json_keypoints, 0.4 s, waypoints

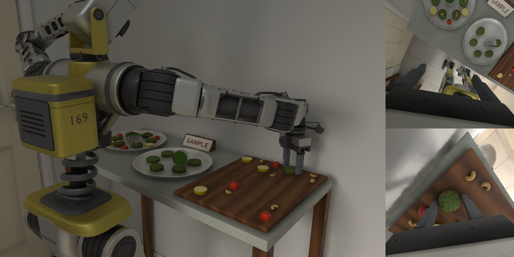R 553 -378 34, 0 0 -100, -60 -80 0, 58. L 218 218 332, 14 3 -99, 20 -98 0, 110. Base. Camera -491 -678 462, 79 54 -27, 56 -83 0
{"right": {"points": [553.0, -377.7, 153.8, 576.3, -346.6, 33.8, 529.9, -409.2, 33.9]}, "left": {"points": [201.1, 214.0, 450.4, 231.5, 153.9, 331.7, 205.3, 281.2, 331.7]}, "base": [0.0, 0.0, 0.000]}

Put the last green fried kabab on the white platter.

{"right": {"points": [553.0, -377.5, 149.3, 576.5, -346.5, 29.3, 530.0, -409.0, 29.4]}, "left": {"points": [201.0, 214.1, 450.4, 231.3, 154.0, 331.7, 205.1, 281.3, 331.7]}}
